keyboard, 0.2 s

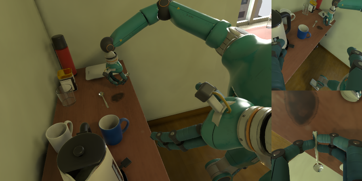R -151 545 812, 4 99 10, -88 -1 47, 2, tips 0 -12 130, 12 8 130, -12 7 131. L 67 272 277, -46 48 75, 69 -34 64, 126, tips 0 75 145, 12 -74 147, -12 -74 147. Camera 583, -6 59 80, 99 11 0

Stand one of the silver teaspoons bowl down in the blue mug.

R> r1 x2
